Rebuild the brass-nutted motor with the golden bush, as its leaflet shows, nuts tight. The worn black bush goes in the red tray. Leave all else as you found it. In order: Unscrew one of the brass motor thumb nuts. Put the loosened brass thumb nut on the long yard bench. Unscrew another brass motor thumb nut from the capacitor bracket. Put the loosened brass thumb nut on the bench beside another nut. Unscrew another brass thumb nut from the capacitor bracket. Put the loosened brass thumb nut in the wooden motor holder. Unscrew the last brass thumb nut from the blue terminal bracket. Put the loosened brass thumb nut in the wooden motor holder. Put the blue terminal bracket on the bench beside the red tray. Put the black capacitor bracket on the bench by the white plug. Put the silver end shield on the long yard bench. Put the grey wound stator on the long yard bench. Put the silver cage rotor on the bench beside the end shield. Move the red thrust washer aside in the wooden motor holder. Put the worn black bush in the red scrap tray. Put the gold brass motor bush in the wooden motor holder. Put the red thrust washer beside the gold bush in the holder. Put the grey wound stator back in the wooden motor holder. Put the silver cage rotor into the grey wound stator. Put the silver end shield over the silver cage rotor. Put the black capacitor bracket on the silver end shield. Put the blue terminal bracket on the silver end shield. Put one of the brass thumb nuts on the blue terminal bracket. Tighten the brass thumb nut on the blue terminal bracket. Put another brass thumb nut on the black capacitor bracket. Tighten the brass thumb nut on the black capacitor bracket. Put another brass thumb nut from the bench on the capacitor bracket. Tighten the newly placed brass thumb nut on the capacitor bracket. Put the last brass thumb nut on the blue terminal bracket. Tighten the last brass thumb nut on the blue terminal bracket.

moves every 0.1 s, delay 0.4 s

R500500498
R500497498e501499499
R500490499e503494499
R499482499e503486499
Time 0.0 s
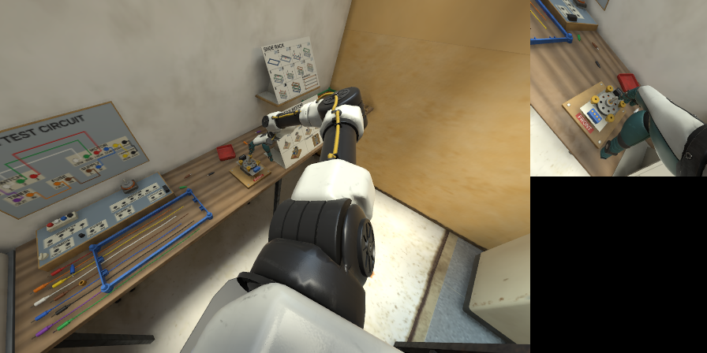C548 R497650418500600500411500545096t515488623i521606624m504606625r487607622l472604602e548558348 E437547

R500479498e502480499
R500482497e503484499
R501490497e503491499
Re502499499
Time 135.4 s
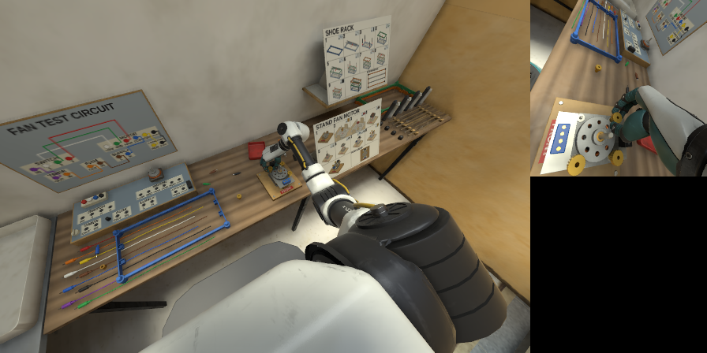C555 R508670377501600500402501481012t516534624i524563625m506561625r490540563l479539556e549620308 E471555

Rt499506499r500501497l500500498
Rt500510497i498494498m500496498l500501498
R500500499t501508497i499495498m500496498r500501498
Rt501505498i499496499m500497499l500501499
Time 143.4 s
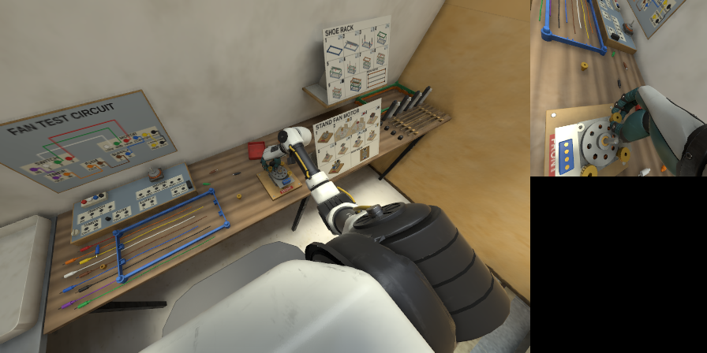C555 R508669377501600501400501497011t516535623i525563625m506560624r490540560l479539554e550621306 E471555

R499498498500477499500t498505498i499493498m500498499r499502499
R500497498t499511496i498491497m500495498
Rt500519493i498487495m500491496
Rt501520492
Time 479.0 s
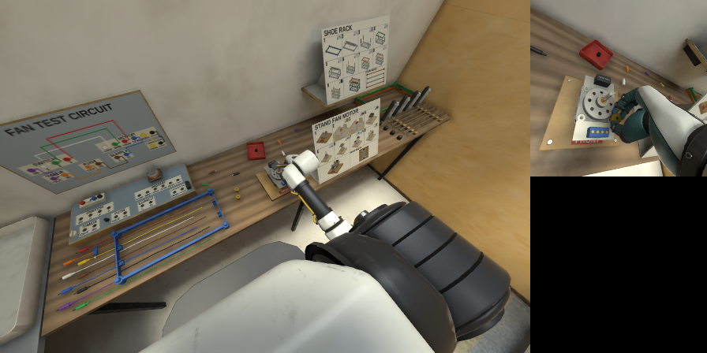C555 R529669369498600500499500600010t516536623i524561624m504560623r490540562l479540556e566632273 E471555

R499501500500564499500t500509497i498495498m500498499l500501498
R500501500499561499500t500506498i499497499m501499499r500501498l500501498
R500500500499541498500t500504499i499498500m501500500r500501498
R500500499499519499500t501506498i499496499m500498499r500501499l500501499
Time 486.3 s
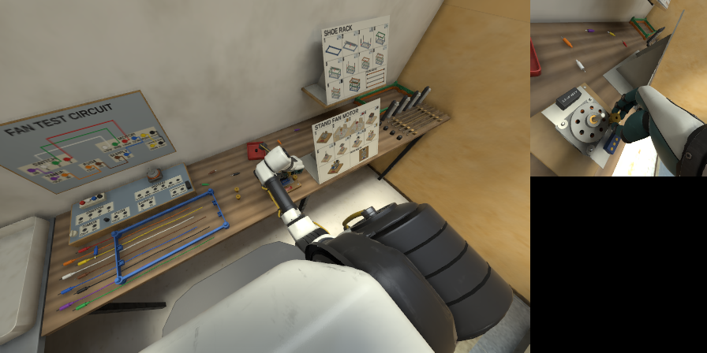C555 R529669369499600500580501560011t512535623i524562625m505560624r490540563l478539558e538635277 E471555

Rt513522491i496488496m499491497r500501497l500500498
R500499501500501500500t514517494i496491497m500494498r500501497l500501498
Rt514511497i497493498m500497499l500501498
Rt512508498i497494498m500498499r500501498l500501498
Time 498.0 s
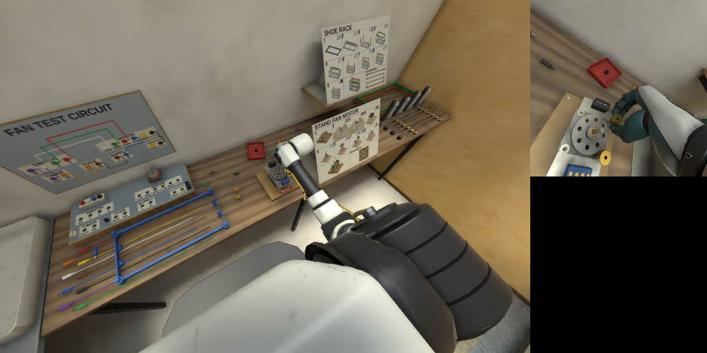C555 R521665384500600500466500594013t515534623i524560624m506563625r490543556l478541551e557630287 E471555

Rt501513496i499494498
R499503499t500512497i499495499m500492497
R498506498501501499500t500511497m500493497
R498508498i500496499
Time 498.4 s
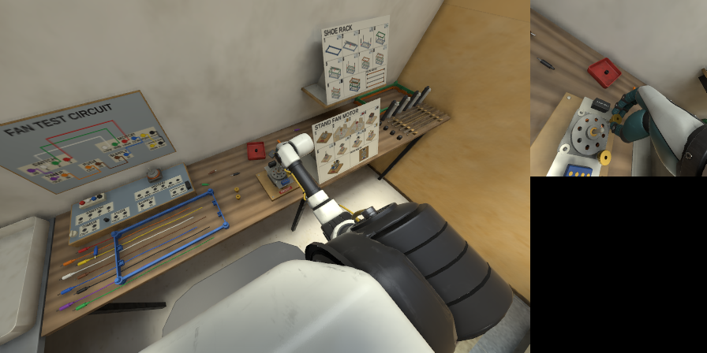C555 R521665384500600500466500594013t515534624i523561625m506563625r490543556l478541551e557630287 E471555

R498507498t500509497i500497499m500495498
R500505499t500507498i500498499m500496498
Rt500505499i500499500m500496499
hold
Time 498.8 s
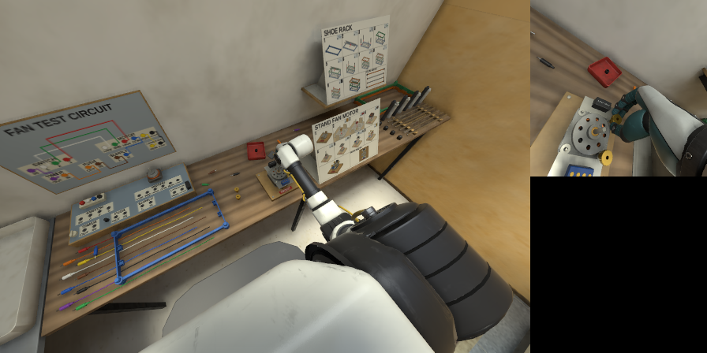C555 R521667383500600500467500594014t515533624i523561625m506563625r490543556l478541551e557630287 E471555

R499500499t501507498i499496499m499493498
Rt501506498i499497499m499495498
Rt500504499i499498499m500496498r500500501
Rt500502499i500499499r500500502l500500501
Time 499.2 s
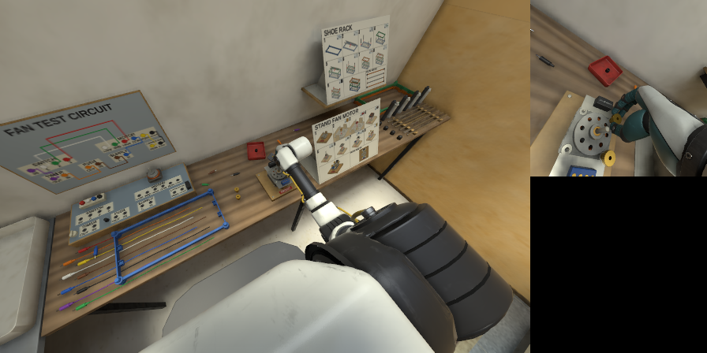C555 R521668383501600500467500594015t515533624i524562626m507564626r490543556l478541551e556631286 E471555

R500500500t500504499i500498499m500495498r500499502l500499502
R501500500500509500500t501507498i500496499m500494498r500500501l500500501
R501501500500529500500t501513496i499494499m499492497r500500499
R500501500500547500500t502516495i498493498m499490496l501501499
R499501500500558499500t501515495m499491496
R499502500500562499500t501513496m500492497r500501499l500500499
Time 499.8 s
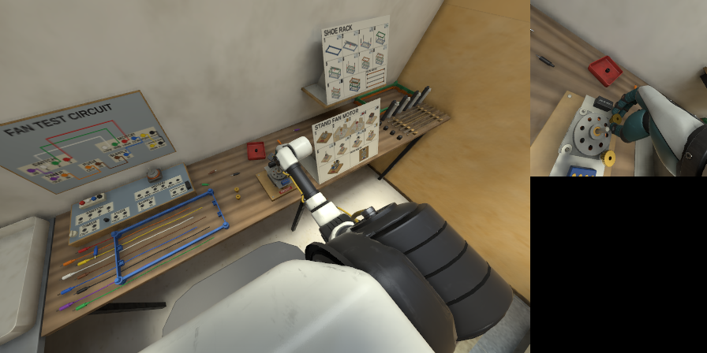C555 R521668384501600500467500594015t515533624i524562625m507564625r490542558l478541552e556631286 E471555

R499502500500564499500t500512496i499494498m500493497
R500502500500564499500t500511497i499495499
R500502500500565499500t500511497m500494498
R500502499500561498500i499496499
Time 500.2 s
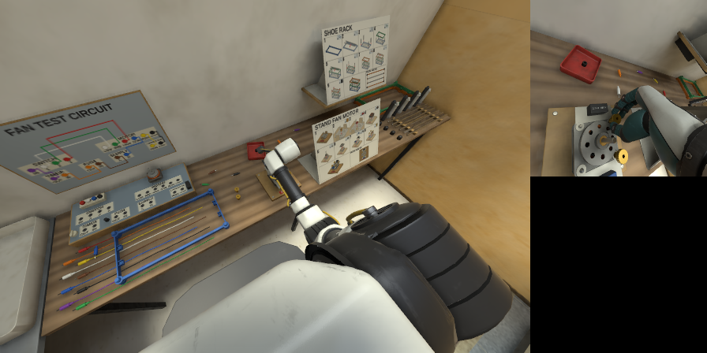C555 R521668384500600499521501598013t516533624i524561625m506562625r490542557l479542552e542633285 E471555

R500502499500540498500t501510497i500497499m500495498r499500499
R500502498499517499500t501508498i500498499m500496499
Rt501507499i500499500
Rt501506499r500500501
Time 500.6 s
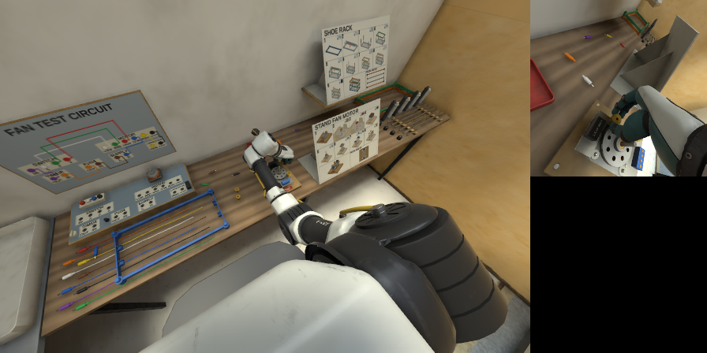C555 R521669384499600500589501546013t515533624i523560625m506562625r490543556l478542551e524626296 E471555

Rm500497499
R500502499t500503499i500499499m500499499
R500502499500498501500t499500500m500501500r500500499
R500502499500485501500t500498500i500502500m500502500
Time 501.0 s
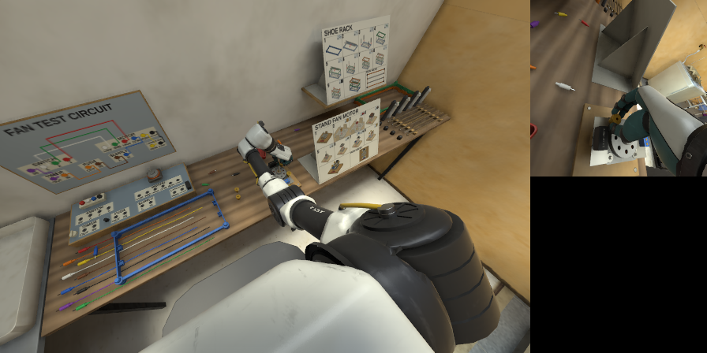C555 R521668384501600500599499512014t515532625i524561625m506562625r490543556l478542551e518620304 E471555

R500502499500462501500t500496500i500504500m500504500
R500502498500443501500
R500500498501436500500m500502500
R500499499501435500500i500501500r500499504l501499503
R500499500501435501500l501499504
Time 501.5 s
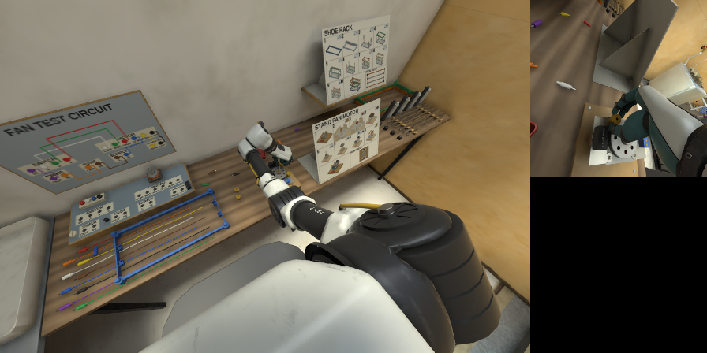C555 R521669384500600499598500518017t515531625i524561625m506563625r490543556l478542551e520621302 E471555

R500499500501436501500i499501500r500499503l500499503
R500499500501439501500r500497504l501498503
R499498500502448501500r500498504l501498503
R499498500501469501500
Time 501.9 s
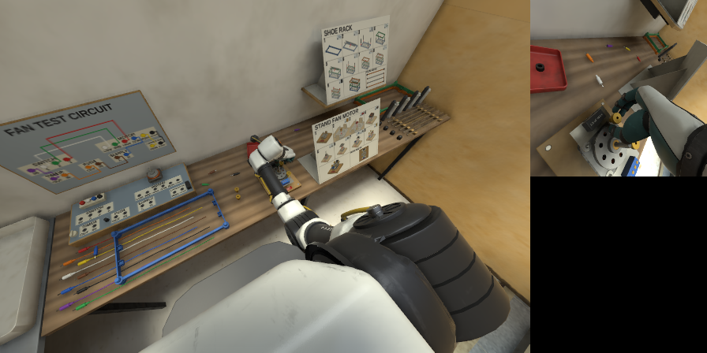C555 R521669384501600498545501589023t515528625i524565625m506566625r490542558l478541553e538633286 E471555

R498499500501488501500r500500502l500500502
Rr500500502
Rl500500501
R500500500500500501500t500503500i500499500m500498500r500501502l500501502
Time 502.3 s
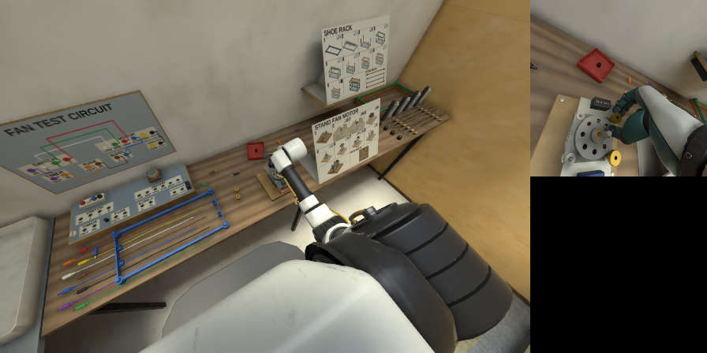C555 R521669384501600500471500596023t515528625i523566625m506566625r490540563l479538557e555631286 E471555

Rt500504500i500497500m500496500
R499500499500501500500t500504500m500496500
R499500499500516500500t500501499m500499500
R499501499500537500500t501514496i499495499m500495498r500500498l501500498
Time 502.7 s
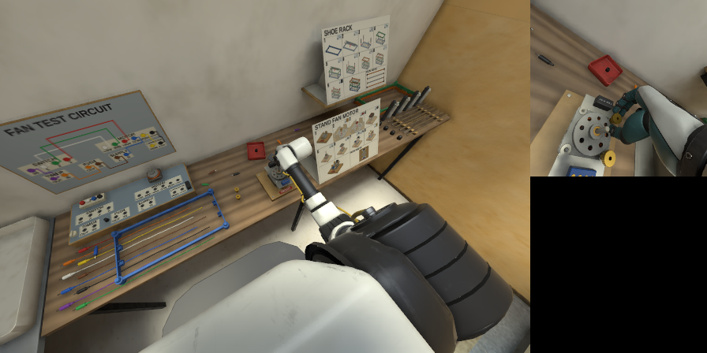C555 R521669384501600500467500594023t515528625i523566625m506566625r490540565l478539558e556631286 E471555

R498501499500553500500t503526490i499489496m499489495r500500497
R498501500500561499500t504533485i498484494m499485493l501500497
R498500501500564499500t504529487r500500497l501500497
R498500501500565498500t504527488i497486495m500488495r500500497
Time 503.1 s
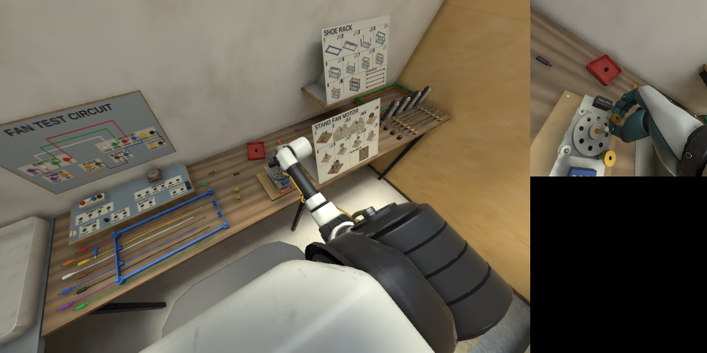C555 R521669384500600500474500596018t515531625i523564625m506563625r490541566l478539560e554631286 E471555

R499500501500565498500t504524490i497488496m500490496r500500497l500500498
R499500501500565498500t504520492i498491497m500493497r500500497l500500498
R500499501500554499500t503516495i499493498m500494498l500500498
R501499500500531499500t503513496i499495499m501496499r500501497l500501498
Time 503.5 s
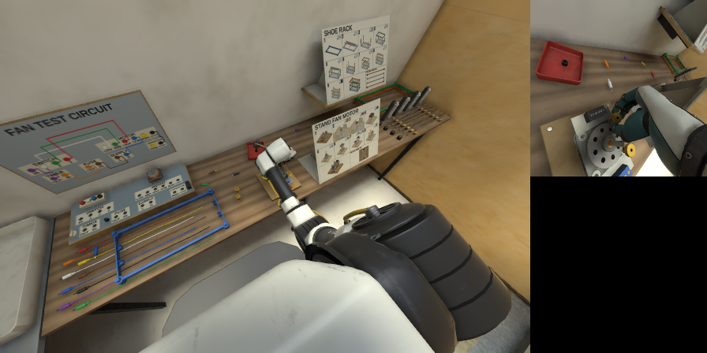C555 R521669384499600499558501581011t514535623i524562624m505560624r490540563l479539556e530631290 E471555

Rt503510497i499496499m501497499l500501498
Rt504508498i499497499m501498499r500501498l500501498
Rt503506498i499498499m500499499r500501498
Rt502505499r500501499
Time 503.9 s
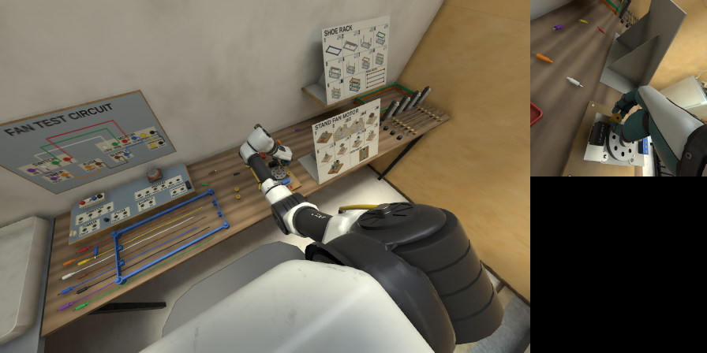C555 R521669384500600500597501522012t514535624i524562625m505561624r490540560l479540554e520622301 E471555

R500500500t500502500i500499500m500499500
R500500500500497500500t499500500i500501500m500501500r500499501l500500501
R500500500500477500500t500498499i500503500m500503500
R500501499500454500500t500497499i500504500m500504500
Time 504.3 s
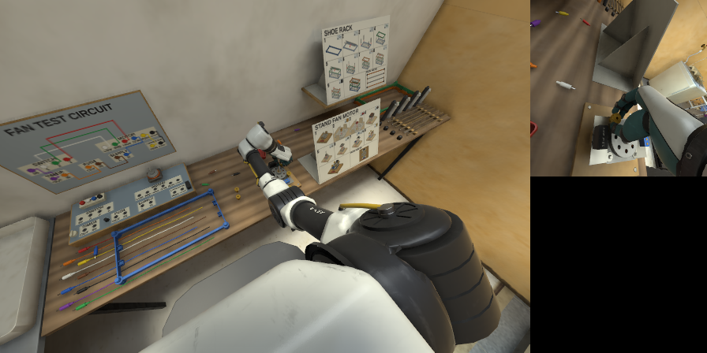C555 R521669384500600500599500513014t515533624i524563625m506561625r490541557l478541552e519620303 E471555

R500501498500439500500i500502500
R501500498500435500500t500499500i500499500m500501500
R500500498501435500500t500498500i500499500r500500502l500500501
R500500499501435501500m500501500r500500504l501498503
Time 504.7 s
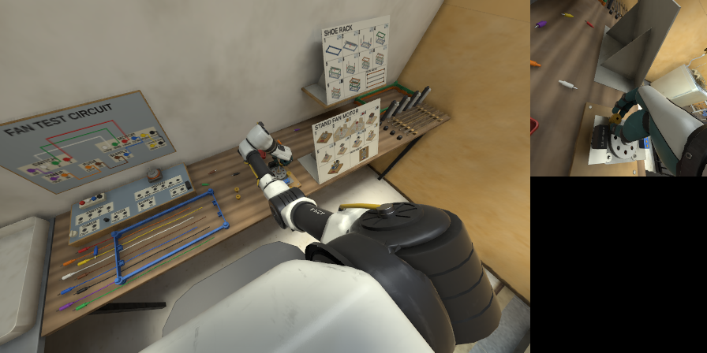C555 R521669384500600499597500523017t514531624i524564625m506563625r490541557l478541552e520622301 E471555

R500500499501438501500t501499501l501498503
R500500499500441501500t501499501i500501501l501498503
R499500499501456501500r500500502l500500502
R499500499501477501500l500500502
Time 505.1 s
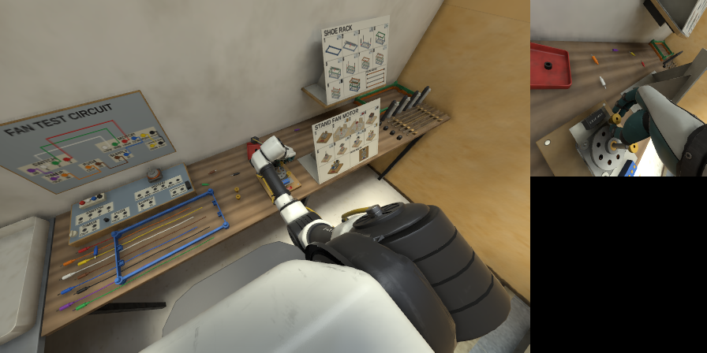C555 R521669384501600499547501588021t514529624i524565625m506565625r490541558l478541553e535632287 E471555

R498500499r500500502l500500502
Rr500500502
Rl500500502
R500501500t500505500i500495500m500496501r500500502
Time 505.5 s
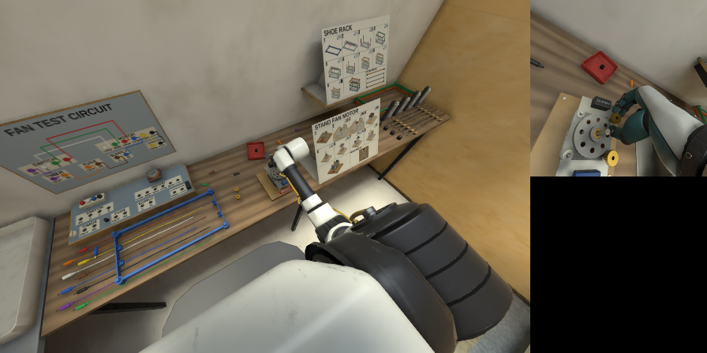C555 R521669384501600500472500596024t515527624i524566626m506566625r490541562l479539556e554631286 E471555

R500501500500501500500
R500501500500506500500t500502500i500498499m500498500
R499501499499525500500t501510497i499494498m500496498r500500499l500501499
R499501499499544500500t500502499i500499499m500498499r499500500l501500500
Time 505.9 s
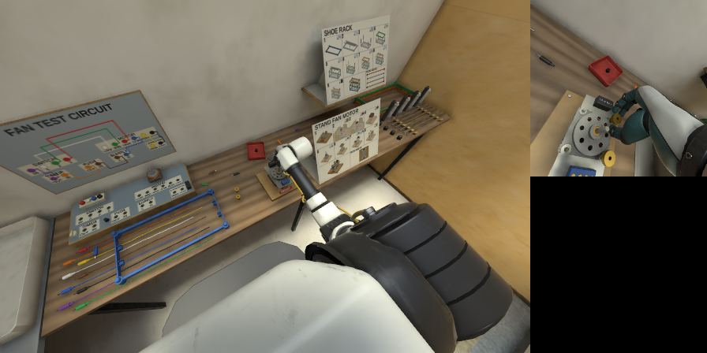C555 R521669384500600501466499594024t515527625i524566626m506566625r490541564l479539559e556631286 E471555

R498501499500556499500m501500500
R498501500500562499500t501507498i499496499m500497499l501500500
R498500500500565499500t502516495i498492498m500493497r500500497l500500498
R499500500500565499500t503524491i498488496m499488495
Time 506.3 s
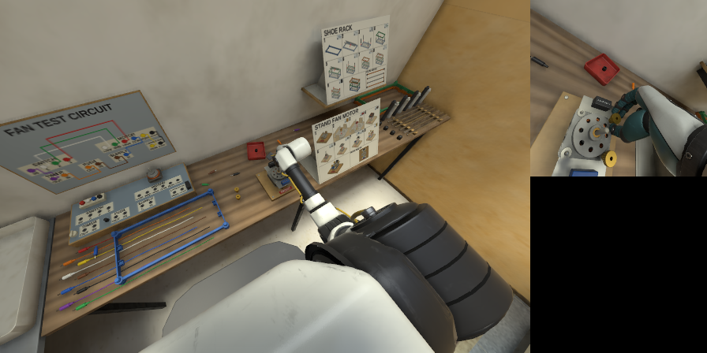C555 R521669384500600500479500598016t515532624i524563625m506563625r490541566l478539559e553632285 E471555

R499500500500565498500t503522492m499490496l501500497
R499500500500564498500t503520493i498490497r500500497
R500499500500546498500t504517494i498492497m500493497l501501497
R500499499t504515495i498494498m500494498r500500497
